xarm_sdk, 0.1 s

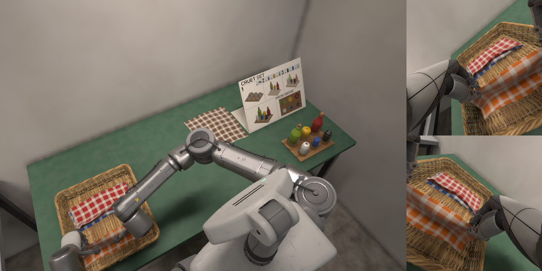R 464 245 102, 2 0 -100, 100 1 2, 0, tips 17 42 135, 25 55 136, 6 55 135, -11 51 131. L 464 449 103, 2 1 -100, -100 0 -2, 0, tips 17 -43 135, 26 -58 136, 6 -57 136, -11 -51 132. Base. Camera -41 192 1165, 55 -30 -78, -50 -87 -1
right.set_servo_cartesian([464.1, 244.9, 101.8, 179.0, -0.1, 90.5])
right.set_gripper_position(0)
right.move_thumb(17.0, 41.5, 134.5)
right.move_index(24.8, 54.6, 135.7)
right.move_middle(5.8, 54.8, 135.0)
right.move_ring(-11.5, 51.0, 131.2)
left.set_servo_cartesian([463.7, 448.9, 102.6, -178.7, 0.5, -90.2])
left.set_gripper_position(0)
left.move_thumb(17.2, -43.2, 135.3)
left.move_index(25.6, -57.5, 136.0)
left.move_middle(5.7, -56.5, 136.2)
left.move_ring(-11.3, -51.2, 131.6)
base.move(0.0, 0.0, 0.0)

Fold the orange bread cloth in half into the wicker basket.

right.set_servo_cartesian([471.9, 244.5, 94.6, 179.6, 0.1, 90.5])
right.move_thumb(19.4, 59.7, 127.9)
right.move_index(22.3, 43.8, 131.3)
right.move_middle(5.7, 49.6, 132.3)
left.set_servo_cartesian([471.6, 448.7, 95.1, -179.4, 0.1, -89.8])
left.move_thumb(19.2, -64.1, 127.4)
left.move_index(22.8, -45.5, 131.1)
left.move_middle(5.6, -48.6, 132.2)
base.move(-0.1, 0.2, 0.0)
